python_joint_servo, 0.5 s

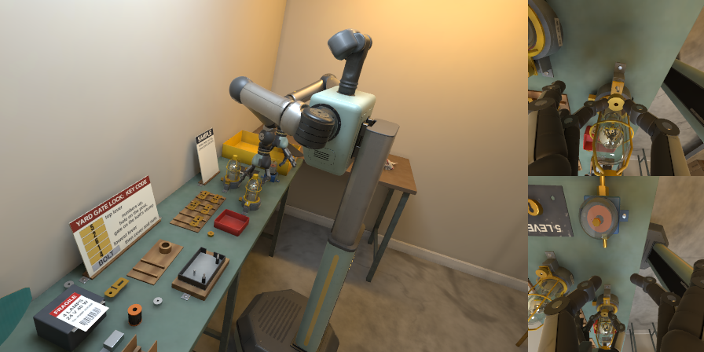R joints 103 60 -123 130 -61 -3 -39, 366 -237 145, -5 16 -98, -96 -27 1, 41, tips 0 -30 145, 23 103 129, 0 29 146, -23 103 129. L joints 98 -12 -122 99 -64 8 -146, 363 -50 98, -5 17 -98, -96 -26 0, 19, tips 0 19 144, 23 -79 145, 0 -17 146, -23 -79 145. Torso joints 876. Base. Camera -190 1159 824, 35 -82 -46, -87 -47 16
right.servo_j([1.793, 1.043, -2.152, 2.276, -1.068, -0.048, -0.686])
right.gripper.move(0.041)
right.move_thumb(0.000, -0.030, 0.145)
right.move_index(0.023, 0.103, 0.129)
right.move_middle(0.000, 0.029, 0.146)
right.move_ring(-0.023, 0.103, 0.129)
left.servo_j([1.706, -0.212, -2.121, 1.721, -1.124, 0.144, -2.549])
left.gripper.move(0.019)
left.move_thumb(0.000, 0.019, 0.144)
left.move_index(0.023, -0.079, 0.145)
left.move_middle(0.000, -0.017, 0.146)
left.move_ring(-0.023, -0.079, 0.145)
torso.move(0.876)
base.move(0.000, 0.000, 0.000)

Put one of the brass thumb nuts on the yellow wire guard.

right.servo_j([1.792, 1.041, -2.151, 2.275, -1.067, -0.048, -0.685])
right.gripper.move(0.042)
right.move_thumb(0.000, -0.032, 0.145)
right.move_index(0.023, 0.102, 0.129)
left.servo_j([1.699, -0.215, -2.125, 1.723, -1.122, 0.137, -2.544])
left.gripper.move(0.004)
left.move_thumb(0.000, 0.005, 0.139)
left.move_middle(0.000, 0.003, 0.137)
